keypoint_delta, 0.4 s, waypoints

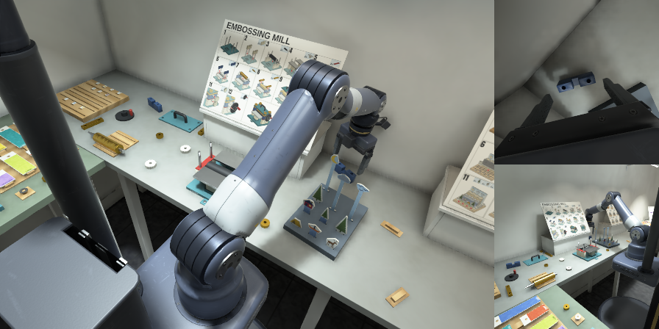R 366 646 763, -1 100 0, 52 1 -85, 100. Base. Camera 702, 3 66 75, 100 -5 0

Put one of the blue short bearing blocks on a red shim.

R501538502499500499501500500 B500500500
